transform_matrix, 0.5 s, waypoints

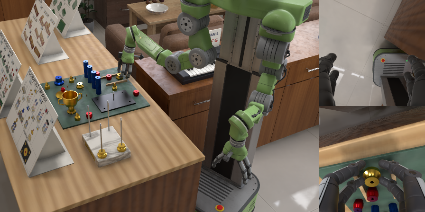R 117 -607 791, 18 -13 -97, 58 82 0, 23, tips 18 -18 147, 18 20 146, -18 20 147, -18 -21 147. L 383 251 795, 0 0 -100, 0 -100 0, 126, tips 18 74 147, 18 -74 147, -18 -74 147, -18 74 147. Base. Camera 1532 731 1956, -65 -49 -58, -63 78 4
right matrix: -0.795 0.579 0.183 0.117 0.564 0.815 -0.131 -0.607 -0.225 -0.001 -0.974 0.791; gripper: 0.023; thumb: 0.018 -0.018 0.147; index: 0.018 0.020 0.146; middle: -0.018 0.020 0.147; ring: -0.018 -0.021 0.147
left matrix: 1.000 0.000 -0.002 0.383 0.000 -1.000 0.000 0.251 -0.002 0.000 -1.000 0.795; gripper: 0.126; thumb: 0.018 0.074 0.147; index: 0.018 -0.074 0.147; middle: -0.018 -0.074 0.147; ring: -0.018 0.074 0.147
base: 0.000 0.000 0.000

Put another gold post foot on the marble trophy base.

right gripper: 0.000; thumb: 0.018 -0.006 0.142; index: 0.018 0.003 0.139; middle: -0.018 0.001 0.139; ring: -0.018 -0.002 0.140
left matrix: 1.000 0.000 -0.002 0.383 0.000 -1.000 -0.001 0.251 -0.002 0.001 -1.000 0.795
